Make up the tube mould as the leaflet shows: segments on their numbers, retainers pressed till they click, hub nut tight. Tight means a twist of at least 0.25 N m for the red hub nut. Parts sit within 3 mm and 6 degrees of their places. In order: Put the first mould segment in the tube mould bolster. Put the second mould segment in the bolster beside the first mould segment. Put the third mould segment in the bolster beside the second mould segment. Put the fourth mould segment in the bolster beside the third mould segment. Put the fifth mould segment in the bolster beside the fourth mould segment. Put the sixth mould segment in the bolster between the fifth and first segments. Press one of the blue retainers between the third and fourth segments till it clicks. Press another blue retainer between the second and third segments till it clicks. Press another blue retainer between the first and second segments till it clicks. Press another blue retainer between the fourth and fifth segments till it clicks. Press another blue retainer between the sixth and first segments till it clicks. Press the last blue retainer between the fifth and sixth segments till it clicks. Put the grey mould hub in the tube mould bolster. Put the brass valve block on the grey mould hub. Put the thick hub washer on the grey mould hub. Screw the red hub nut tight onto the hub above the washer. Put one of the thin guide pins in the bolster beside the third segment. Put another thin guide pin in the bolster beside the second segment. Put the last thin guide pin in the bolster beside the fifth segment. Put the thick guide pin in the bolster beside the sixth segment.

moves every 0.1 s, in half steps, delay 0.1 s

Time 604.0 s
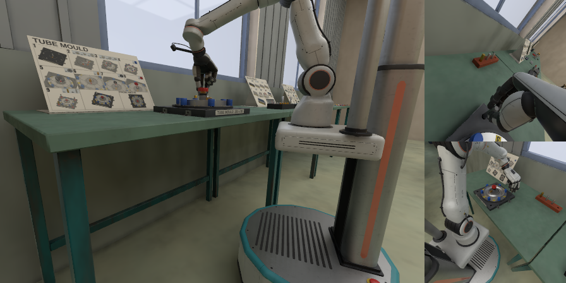C512 R483497523502600504535496594003t521551676i533574678m508578678r486561579l469559572e571400466

R503476501
R503482501
hold
Rt498514495
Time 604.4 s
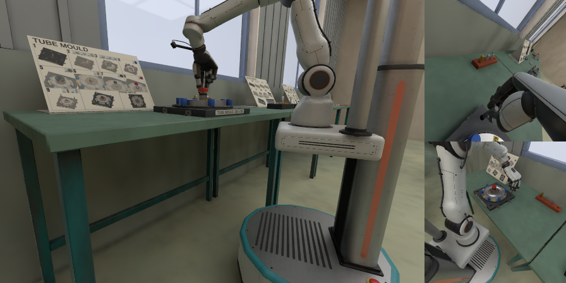C512 R484494523502600504535496594004t521551676i533574678m509578678r486561579l469559572e572399465

hold
hold
R501504497
R499510496
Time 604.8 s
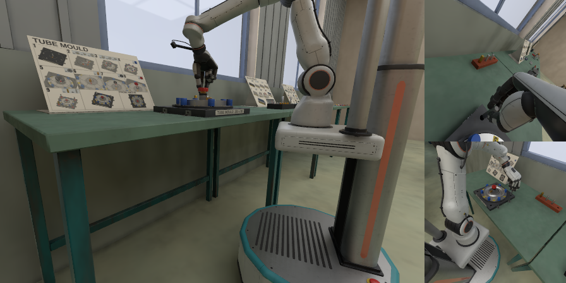C512 R484494523503600504535496594004t521551676i533574678m509578678r486561579l469559572e572399465

R499512498
R501510502
R503508501
R502506499
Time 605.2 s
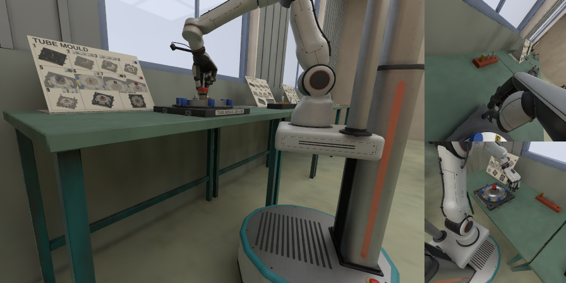C512 R483496523503600504535496594004t521551676i533574678m509578678r486561579l469559572e571400466

R502506499
R503504501
hold
R503498501
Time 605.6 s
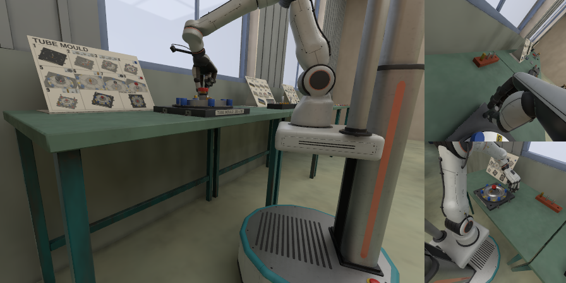C512 R483498523503600504535496594004t521551676i533574678m509578678r486561579l469559572e570400466

hold
hold
R502508499
R502518499
R503520501
